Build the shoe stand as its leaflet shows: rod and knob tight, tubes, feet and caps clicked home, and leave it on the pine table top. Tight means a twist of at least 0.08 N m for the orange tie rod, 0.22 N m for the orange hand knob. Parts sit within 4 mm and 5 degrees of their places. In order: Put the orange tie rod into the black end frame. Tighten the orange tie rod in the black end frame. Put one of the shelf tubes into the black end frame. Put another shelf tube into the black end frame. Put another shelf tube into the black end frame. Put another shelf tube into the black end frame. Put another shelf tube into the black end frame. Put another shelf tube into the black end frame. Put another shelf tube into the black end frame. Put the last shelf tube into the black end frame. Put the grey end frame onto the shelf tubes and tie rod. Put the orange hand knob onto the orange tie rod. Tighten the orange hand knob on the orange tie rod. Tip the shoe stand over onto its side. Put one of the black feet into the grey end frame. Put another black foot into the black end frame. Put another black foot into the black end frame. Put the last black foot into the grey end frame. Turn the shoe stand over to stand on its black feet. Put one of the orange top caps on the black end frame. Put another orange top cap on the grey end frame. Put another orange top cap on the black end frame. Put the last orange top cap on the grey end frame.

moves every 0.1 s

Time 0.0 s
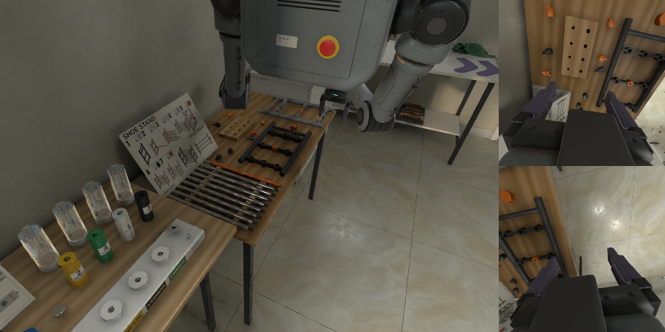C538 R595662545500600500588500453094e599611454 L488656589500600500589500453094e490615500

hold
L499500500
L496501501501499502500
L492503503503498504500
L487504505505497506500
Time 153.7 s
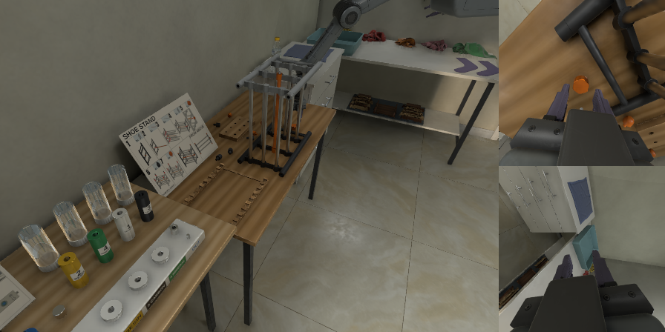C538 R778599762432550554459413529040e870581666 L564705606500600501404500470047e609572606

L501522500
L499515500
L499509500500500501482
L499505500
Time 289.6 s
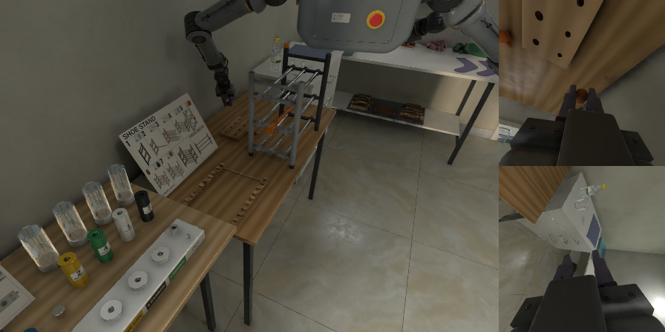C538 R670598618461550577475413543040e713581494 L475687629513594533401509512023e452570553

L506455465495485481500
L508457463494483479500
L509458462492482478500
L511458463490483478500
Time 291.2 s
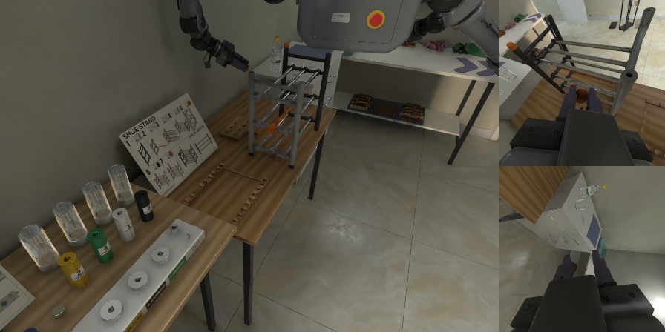C538 R670598618461550577475413543040e713581494 L500613566583554511488538408023e449495545

L512473458477493484500
L509479465481495487500
L507487474486497491500
L505495482490498494500
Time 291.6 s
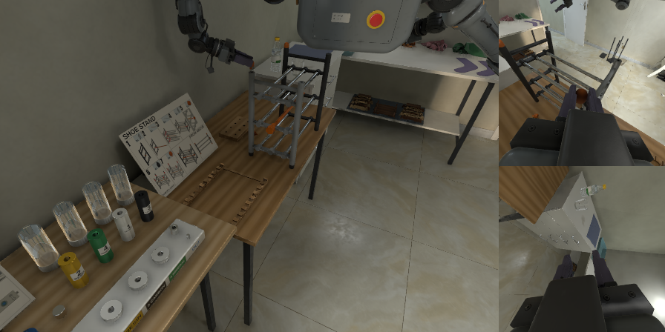C538 R670599618461550577475413543040e713581494 L506602548593538505503506400023e450493544

L502500488494499496500
L501501494497500498500
hold
hold
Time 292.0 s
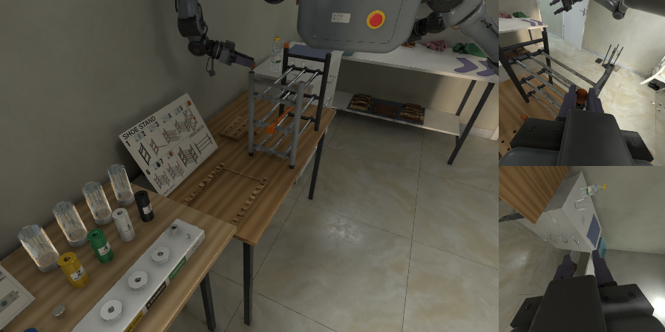C538 R670598618461550577475413543040e713581494 L506602545594534504504500400023e449495544

hold
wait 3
L499504499501500500500
L498507499
L498510499
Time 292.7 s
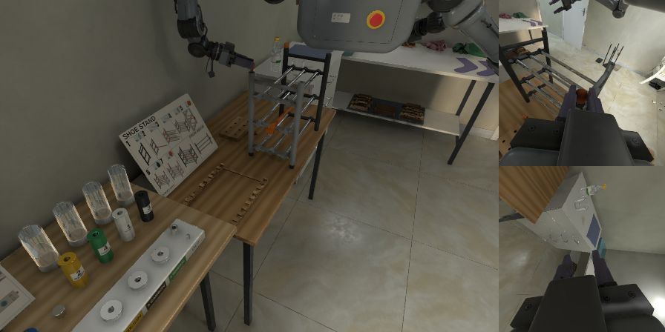C538 R670599618461550577475413543040e713581494 L506604545594534504504501400023e448496544

L499512500
L499514500500500502500
L498513500499500503500
L497511500499499504500
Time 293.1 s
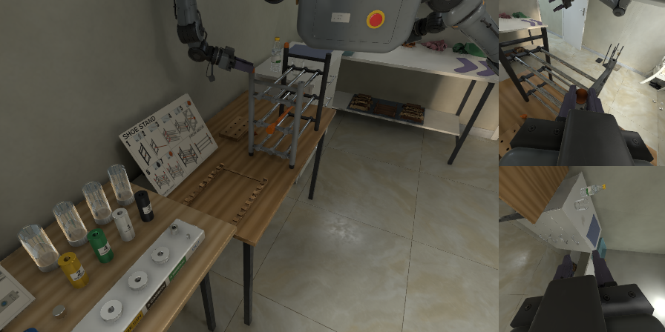C538 R670598619461550578475413543040e713581494 L506607545594534504504500400023e446501544

hold
hold
hold
L499505500500500502500
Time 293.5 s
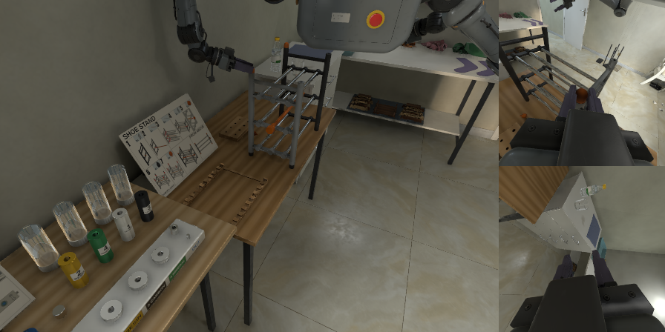C538 R670599619461550577475413543040e713581494 L506608545594534505505500400023e446501544

L499501500500500501514
hold
L499501500
hold
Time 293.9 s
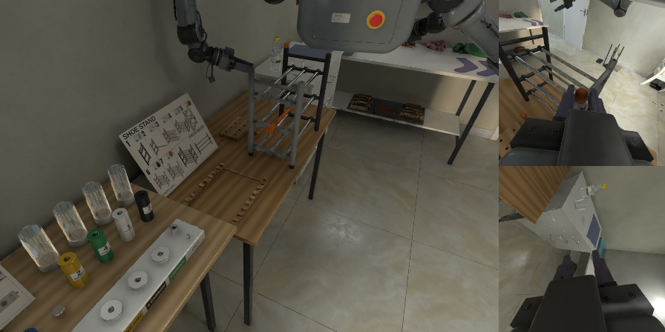C538 R670599618461550577475413543040e713581494 L506608545594534505505500400036e446501544

hold
hold
hold
hold
L494489500
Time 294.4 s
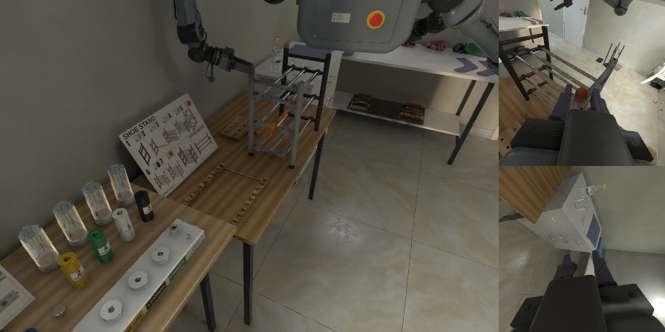C538 R670598618461550577475413543040e713581494 L506608545594534505505500400037e446501544

L489478500
L486474500
L487477501498500500500
L490491509490497502500
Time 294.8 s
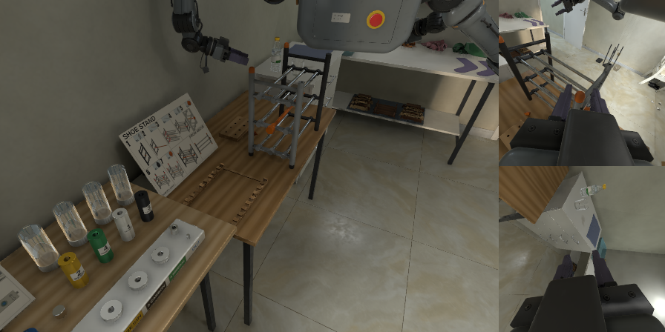C538 R670598618461550577475413543040e713581494 L500598545594535504505499400037e451490542

L493508517482494506500
L496526524474492509500
L498540529469489511500
L499547530468486513500
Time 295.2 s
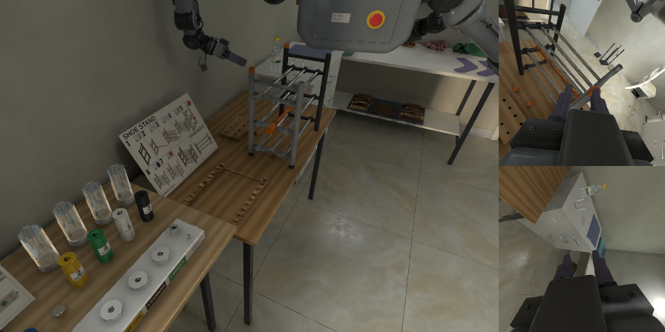C538 R670598618461550577475413543040e713581494 L498608555588548500519465409037e450493543

L500550528468484514500
L500553526470483514500
L500555523472483514500
L500555520473482515500
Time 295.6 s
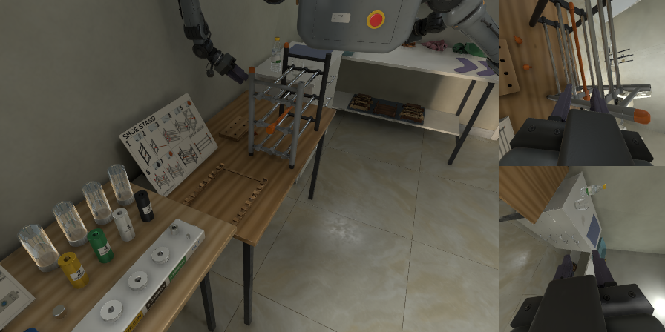C538 R670598618461550577475413543040e713581494 L498631567577564495549436441037e444509546

L500556519474481515500
L499556517476480515500
L499556515477479515500
L500555514478477515500
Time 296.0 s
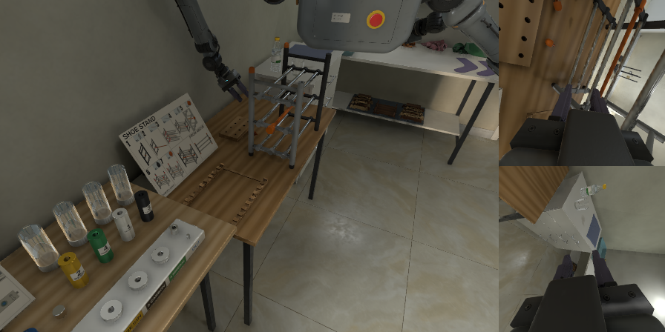C538 R670598618461550577475413543040e713581494 L498656574563577489576436486037e441533548

L501555515479476516500
L502552517479474518500
L504548521479471519500
L506543525479468520500
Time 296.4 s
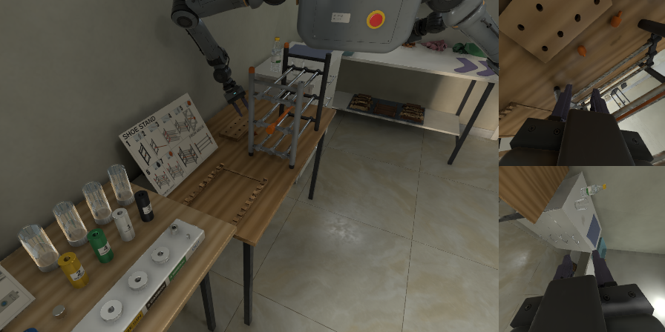C538 R670598618461550577475413543040e713581494 L499680582547587485584461537037e446560550

L508539526481467520500
L510535524485470518500
L511532519489475515500
L509525511494484509500
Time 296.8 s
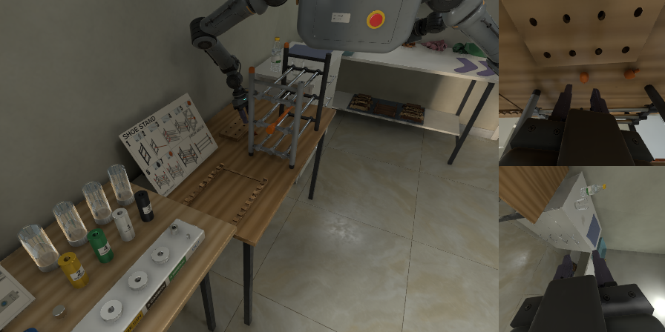C538 R670598619461550577475413543040e713581494 L504696592530593480563496577037e460580557

L506516503498493504500
L501508499
hold
hold
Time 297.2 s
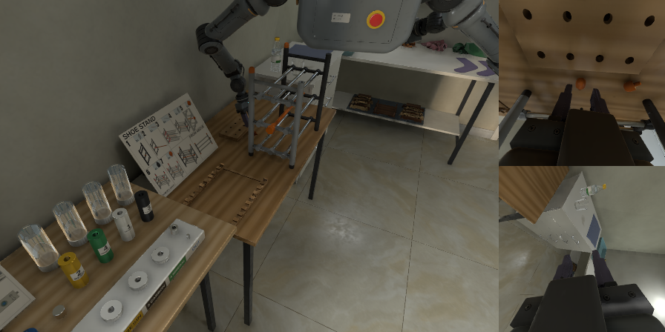C538 R670598618461550577475413543040e713581494 L505700593528594480558499581037e463583558

hold
hold
L502510498500499500500
L504521496499498501500
L506524494
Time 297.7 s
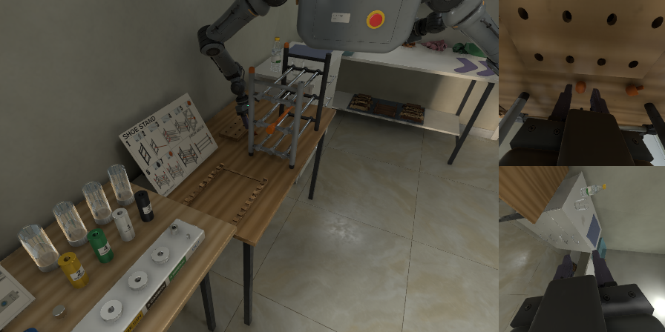C538 R670599619461550577475413543040e713581494 L505703593528594481557500582037e466586559

L506520496
L504514498
L502509498501500500463
L501504499
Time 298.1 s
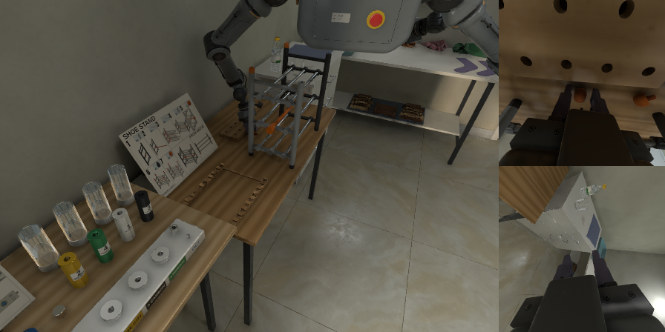C538 R670598618461550577475413543040e713581494 L508711591528594481557500582037e470590559

L500502499
hold
hold
hold
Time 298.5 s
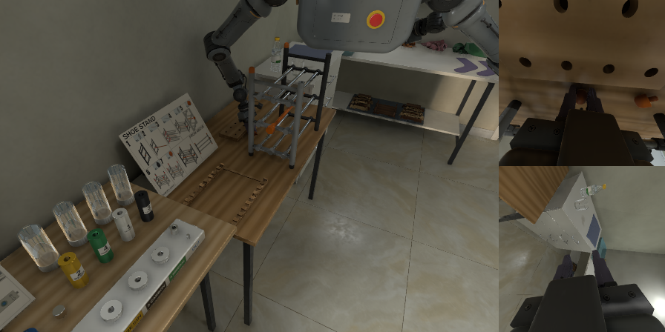C538 R670598618461550577475413543040e713581494 L508712591528594481557500582023e470591559

hold
hold
L499488501
L497475503
L494464503500502499500
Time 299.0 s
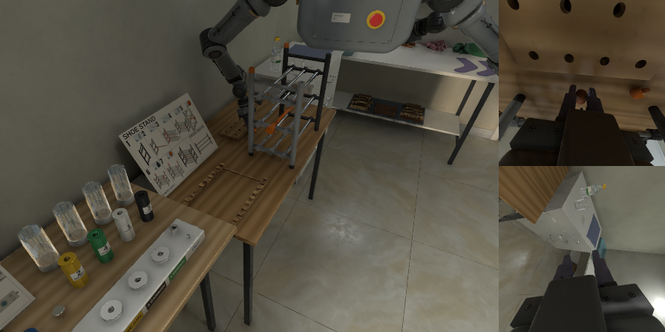C538 R670598618461550577475413543040e713581494 L507706591528594481557500582023e467587558

L496456503501505498500e474472499
L499449501503511495500e472465498
L503444500506517491500
L506443498509521489500
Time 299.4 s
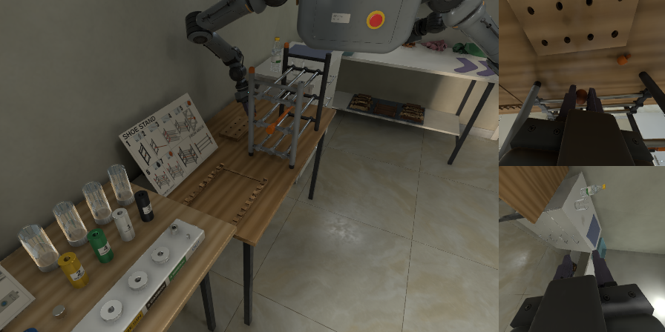C538 R670598618461550577475413543040e713581494 L507681592533593482572488569023e455573556

L509443498510524487500
L512444498512527486500
L515445499514528486500
L517447500516529486500
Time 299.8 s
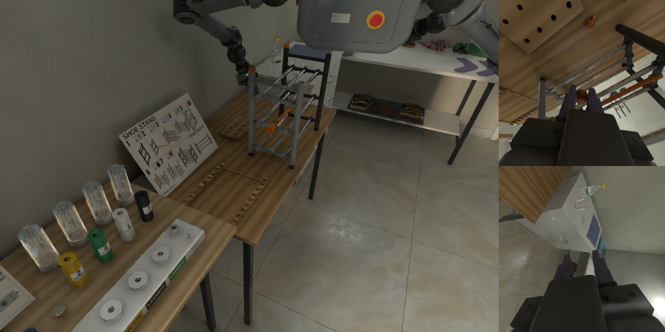C538 R670599618461550577475413543040e713581494 L512656591544589484587462530023e446555553

L519447502517529485500
L523449505519528485500
L527452507520527485500
L532455510520527486500
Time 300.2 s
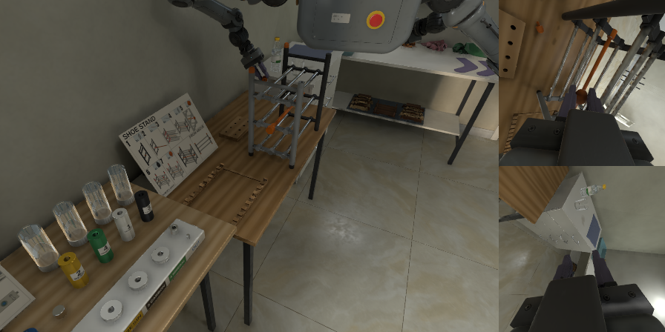C538 R670599618461550577475413543040e713581494 L523634593557581488579442479023e442540552

L536459514521525486500
L542464518521523486500
L546468519521521487500
L550472518521518487500
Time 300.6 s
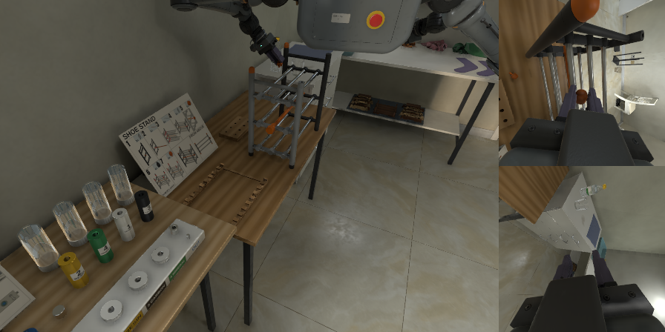C538 R670598618461550577475413543040e713581494 L543619601569572491551443436023e444545554

L552475516521516487500
L554476512521514486500e513527516
L555476508522513486500
L555476504523511486500
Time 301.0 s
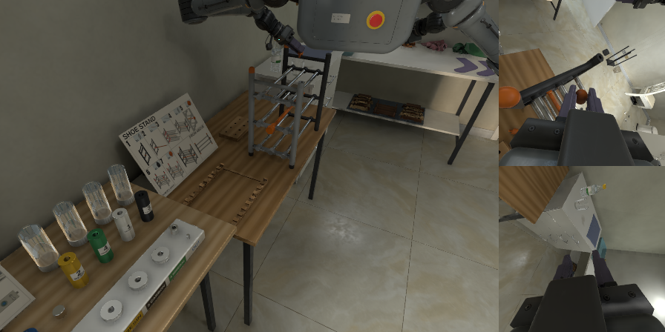C538 R670599619461550577475413543040e713581494 L567608605581558496524461411023e450557561

L554476501523510486500
L553479497523509486500
L550483495522507486500
L540491495518505489500
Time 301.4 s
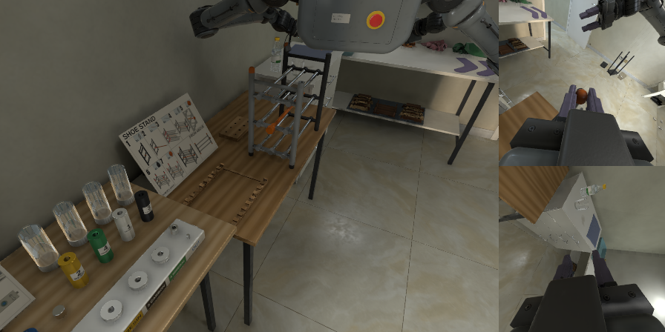C538 R670598618461550577475413543040e713581494 L589599603592540502506490401023e458571566

L528500495513503492500
L516507497508501495500
L507510499
L502507499501500500500
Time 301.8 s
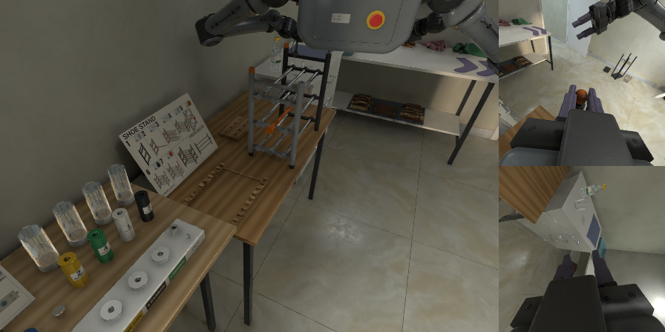C538 R670598618461550577475413543040e713581494 L596602602594534504504500400023e463578566

hold
hold
hold
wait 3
L500503500
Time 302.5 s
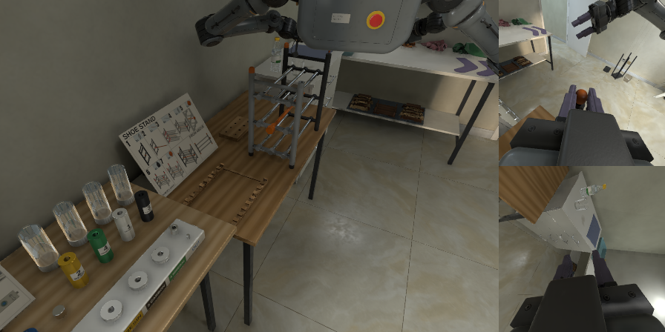C538 R670598618461550577475413543040e713581494 L596602602594534504504500400023e463578565

L499506500501501499500
L499508499
L500510500500500500500
L499513500
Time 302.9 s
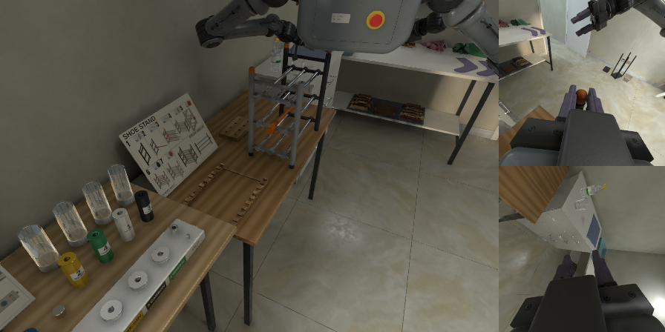C538 R670599618461550577475413543040e713581494 L596605602594533503503500400023e463579564

L498513499499500502500
L497513498499500504500
L496517497498500505500
L496518497
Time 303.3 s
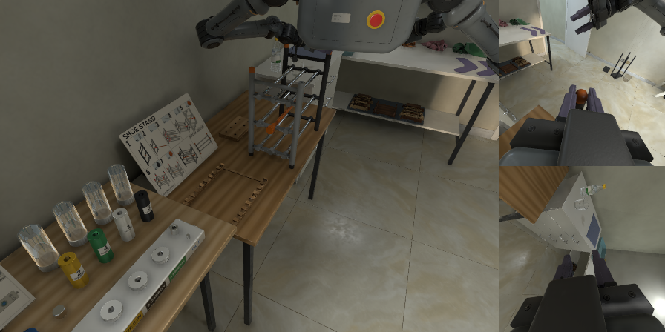C538 R670598619461550578475413543040e713581494 L596607602594533503503500400024e463580564

hold
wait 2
L498508499499500503500
L499501500500501500514
L500500500
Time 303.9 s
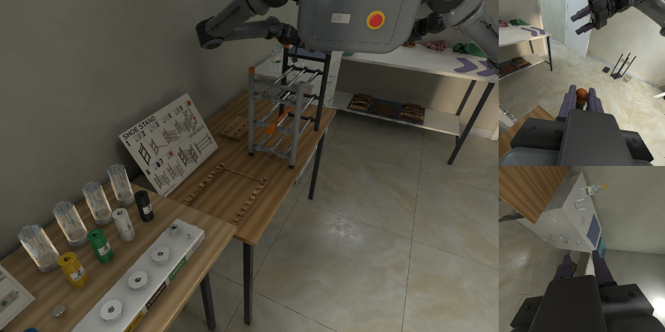C538 R670599618461550577475413543040e713581494 L596608602595532503503500400023e464580564

hold
hold
hold
hold
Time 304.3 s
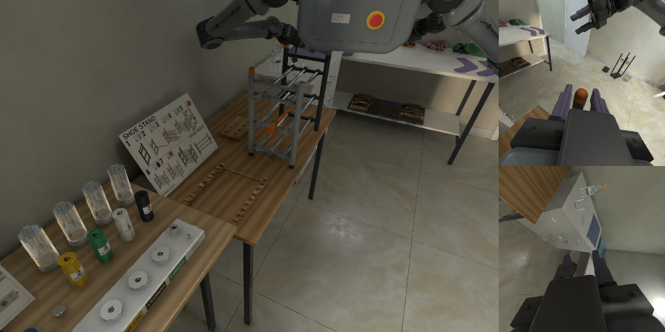C538 R670598618461550577475413543040e713581494 L596608602594533502502500400037e464580564

hold
hold
L494489500
L489478500
L485476500
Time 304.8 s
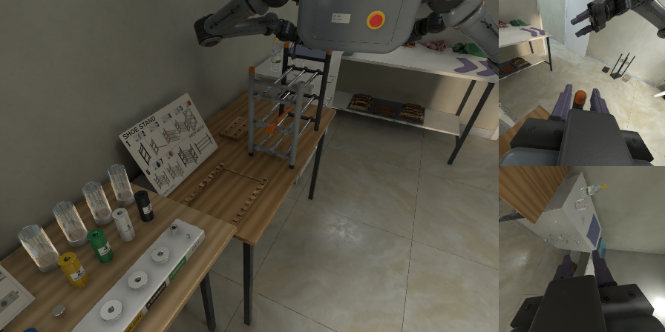C538 R670598618461550577475413543040e713581494 L594604602594533502502500400037e461577564

L483480499501500501500
L475492501504501505500
L464505505507503510500
L453517508511505514500
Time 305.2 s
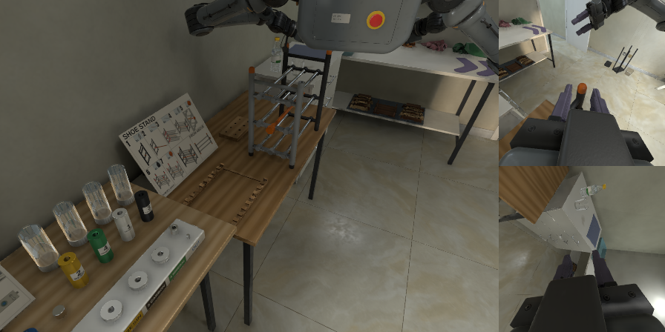C538 R670598618461550577475413543040e713581494 L584598602592538503501505400037e453566562

L447525508514506516500
L446529507516508518500
L447533507517511519500
L451536507518514519500
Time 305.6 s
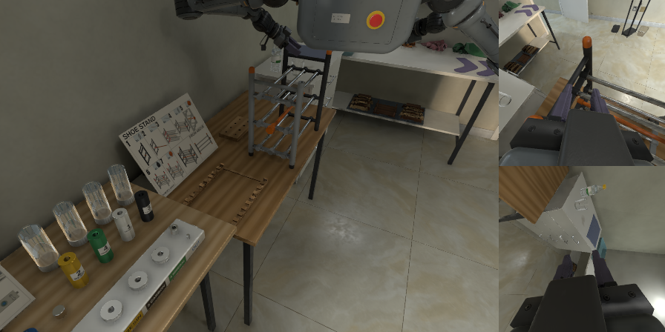C538 R670598618461550577475413543040e713581494 L558611607578562505483528406037e446551557

L455540506519517520500
L460545505519519520500
L466549505518521520500
L472553504516521520500
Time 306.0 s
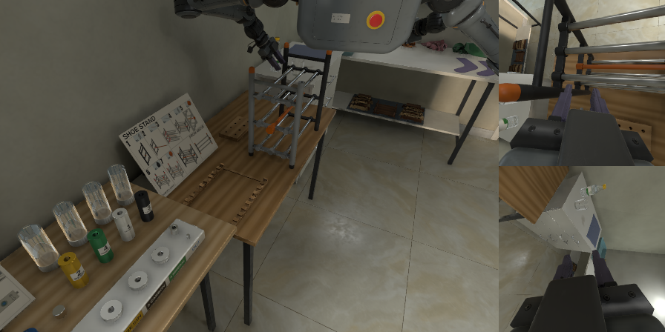C538 R670598618461550577475413543040e713581494 L541628609561579506453542423037e447552557

L476556504514520520500
L480558503511519519500
L484559503508517518500e518529513
L486560503506515518500
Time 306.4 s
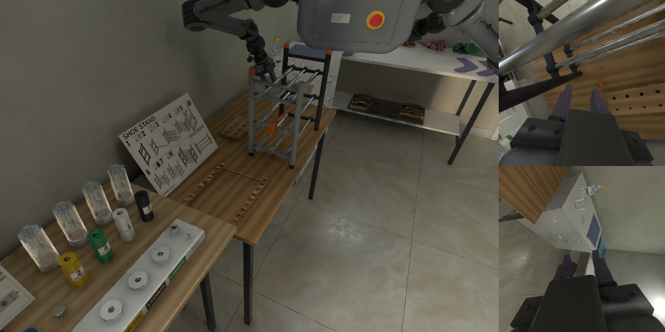C538 R670598618461550577475413543040e713581494 L531657611535593507419534453037e453564562

L487561504505514518500
L489561503504513517500
L491560503503512517500
L492556503502510515500
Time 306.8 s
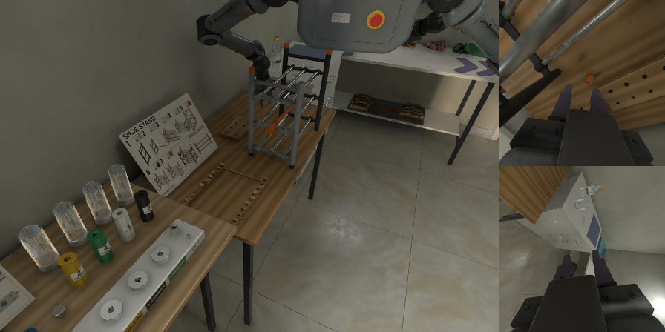C538 R670599618461550577475413543040e713581494 L525684612511599508404513473037e465579567

L494549503501508512500
L495534502501505508500
L498519501501503504500
L499508501500501502500
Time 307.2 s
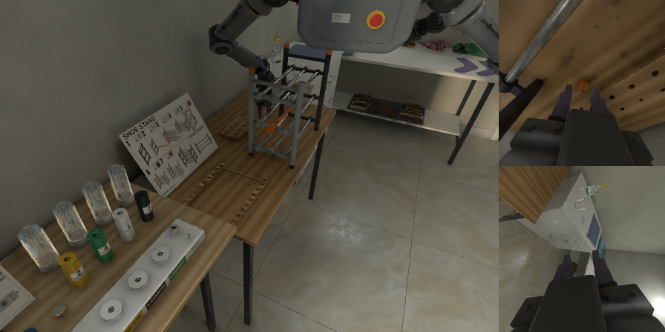C538 R670598618461550577475413543040e713581494 L523700613499600509402501482037e474587569

L500502500
hold
hold
hold
hold
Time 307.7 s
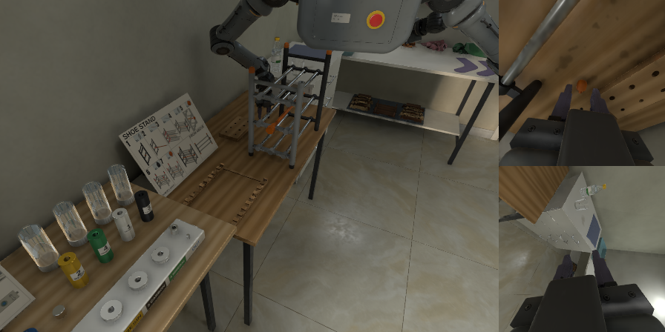C538 R670598618461550577475413543040e713581494 L523700613499600508402500482037e475587569

L499511501
L498522501501500500500
L499524501
L499520501
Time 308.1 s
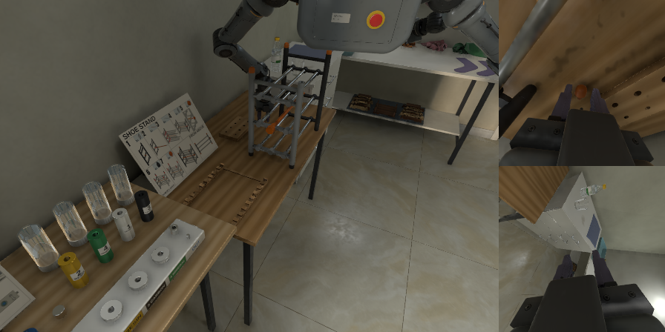C538 R670599618461550577475413543040e713581494 L523708614499600509402500482037e478590569

L499515502
L500510501500500500463
L500505501
hold
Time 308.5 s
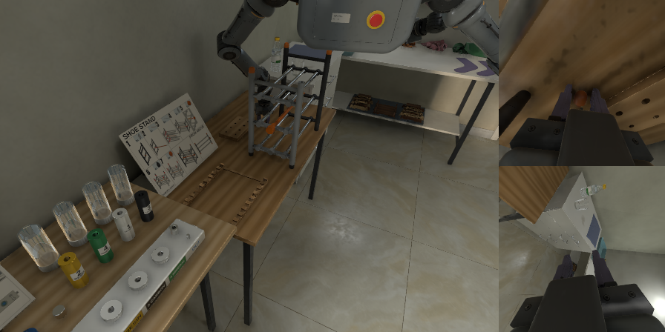C538 R670598618461550577475413543040e713581494 L523713614499600509402500482037e482593570

L500500500
hold
hold
hold
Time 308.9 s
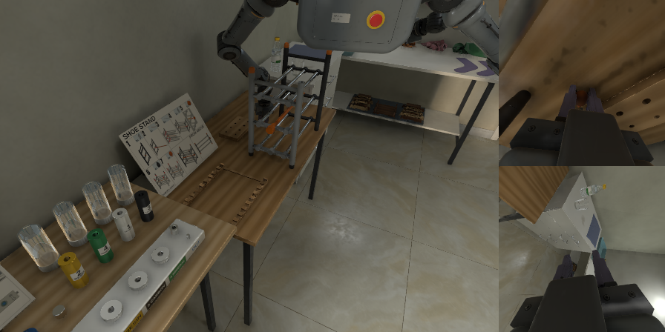C538 R670598618461550577475413543040e713581494 L523713614499600509402500482023e482593570

hold
hold
L500488500
L500474499
L499464497499499499500
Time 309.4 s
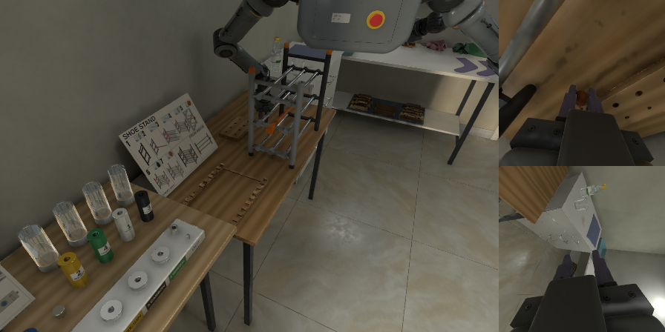C538 R670598618461550577475413543040e713581494 L523705614499600509402500482023e478590569

L499458493497498497500
L498451487495495493500
L496446480492492490500
L495445475489491488500
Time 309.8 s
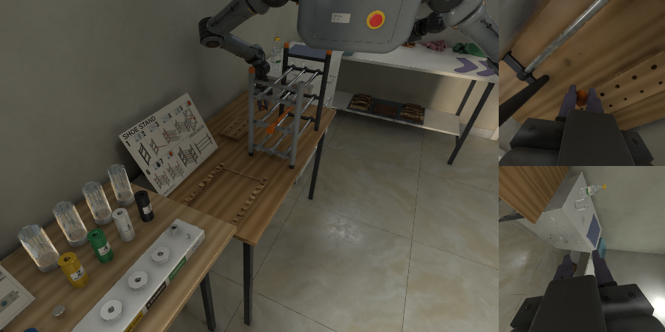C538 R670598618461550577475413543040e713581494 L522686608508600503404508475023e465579566

L497446474487490487500
L497448473485489487500
L497449473485490487500
L498450473484490486500
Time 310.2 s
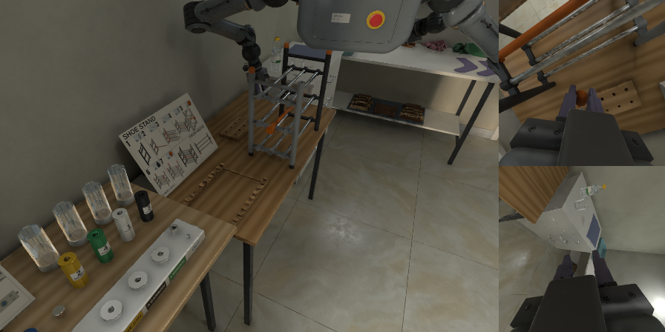C538 R670598618461550577475413543040e713581494 L520660595530594484413520456023e453565561

L499450473483490487500
L501450473483491487500
L501451473483492487500
L502451474482493487500
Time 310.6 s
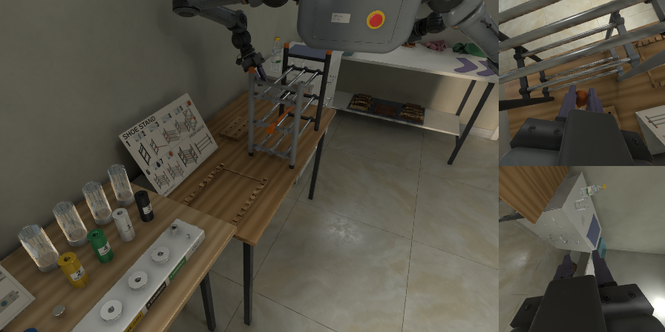C538 R670598618461550577475413543040e713581494 L520638583549581467424521439023e445549556

L504450475482494487500
L505450475482495487500
L506451474482495487500
L506451474481496487500
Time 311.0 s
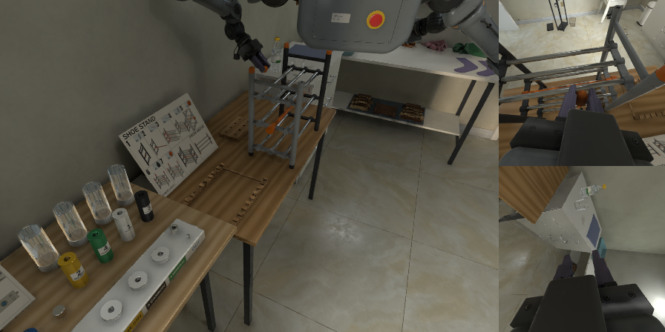C538 R670598618461550577475413543040e713581494 L522616572565559452432516428023e442535551

L506451473481497487500
L505452472481498486500
L503455471482498487500e499477487
L501463473485499489500e499480488
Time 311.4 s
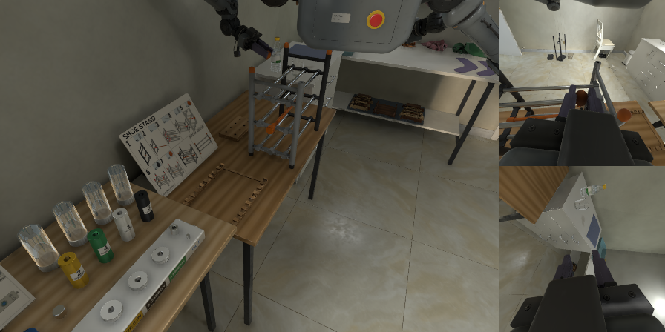C538 R670598618461550577475413543040e713581494 L523596559575532442437508423023e441523546

L498474478489499491500
L498487488494500495500
L499496496498500498500
hold
